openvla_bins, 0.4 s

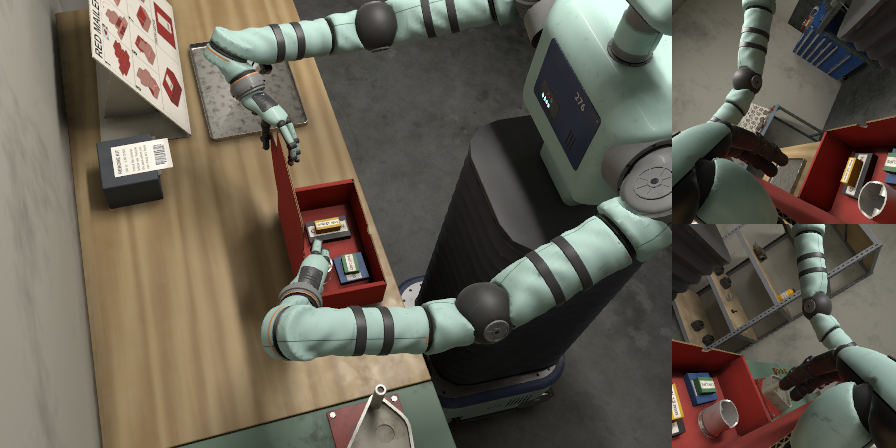R -104 -135 1293, 8 83 55, 68 36 -64, 70, tips 13 -2 105, 18 80 105, 4 81 106. L -41 85 1159, -13 12 98, -30 94 -15, 71, tips 13 3 105, 18 -81 105, 3 -81 105. Base. Camera 1216, 6 -53 -85

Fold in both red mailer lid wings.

129 129 127 128 128 128 223 128 128 128 128 128 128 128 128 128 129 129 127 128 128 128 224 128 128 128 128 128 128 128 128 128 128 128 128
